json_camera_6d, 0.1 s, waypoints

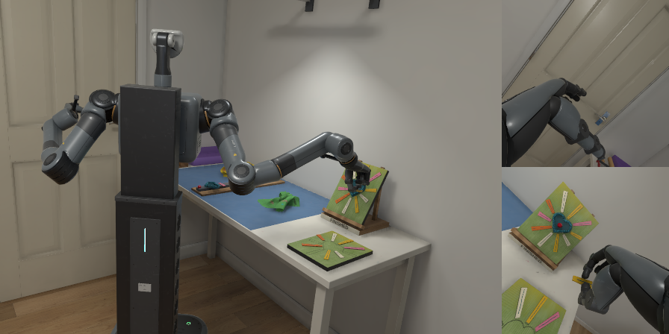R 393 89 1523, 9 97 24, 77 -22 59, 1, tips 17 33 108, 25 56 110, 6 45 64, -14 42 57. L -748 -258 1854, 41 -10 91, 88 28 -37, 96, tips 17 13 122, 29 -106 123, 6 -107 125, -18 -107 121. Camera 683, 8 -96 -27
{"right": {"position": [0.393, 0.089, 1.523], "rotation": [-0.625, -0.129, 0.770, 0.775, -0.221, 0.592], "gripper": 0.001, "thumb": [0.017, 0.033, 0.108], "index": [0.025, 0.056, 0.110], "middle": [0.006, 0.045, 0.064], "ring": [-0.014, 0.042, 0.057]}, "left": {"position": [-0.748, -0.258, 1.854], "rotation": [0.222, -0.954, -0.202, 0.883, 0.285, -0.374], "gripper": 0.096, "thumb": [0.017, 0.013, 0.122], "index": [0.029, -0.106, 0.123], "middle": [0.006, -0.107, 0.125], "ring": [-0.018, -0.107, 0.121]}}

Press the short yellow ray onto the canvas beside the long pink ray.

{"right": {"position": [0.374, 0.215, 1.476], "rotation": [-0.643, -0.216, 0.735, 0.765, -0.135, 0.630], "gripper": 0.000, "thumb": [0.018, 0.039, 0.105], "index": [0.025, 0.050, 0.106], "middle": [0.006, 0.045, 0.064], "ring": [-0.013, 0.042, 0.056]}, "left": {"position": [-0.748, -0.258, 1.854], "rotation": [0.222, -0.954, -0.201, 0.883, 0.285, -0.374], "gripper": 0.096, "thumb": [0.017, 0.013, 0.122], "index": [0.029, -0.106, 0.124], "middle": [0.006, -0.107, 0.125], "ring": [-0.018, -0.107, 0.121]}}
